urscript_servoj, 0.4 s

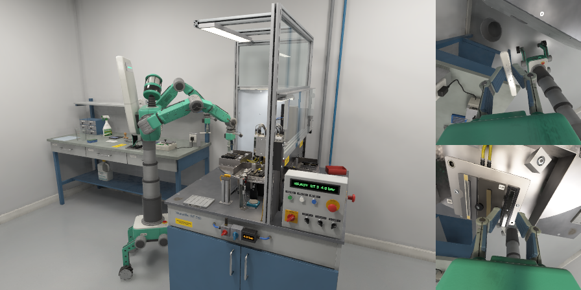R joints 119 3 25 66 -27 -59 58, 638 -184 250, -1 0 -100, -55 -84 1, 30. L joints 143 -13 -12 102 24 -45 -20, 512 289 306, 0 0 -100, 0 -100 0, 14. Torso joints 423. Base. Camera 214 -2249 781, 15 96 -23, 99 -16 0
servoj([2.0691, 0.0568, 0.4279, 1.1505, -0.4767, -1.0220, 1.0079]) # right
rq_move(188) # right
servoj([2.5029, -0.2211, -0.2014, 1.7855, 0.4245, -0.7880, -0.3451]) # left
rq_move(224) # left
set_torso([0.423])
set_base([0.000, 0.000, 0.0000])

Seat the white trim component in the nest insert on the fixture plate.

servoj([2.0385, 0.0506, 0.4118, 1.1546, -0.4740, -0.9731, 1.0285]) # right
rq_move(235) # left
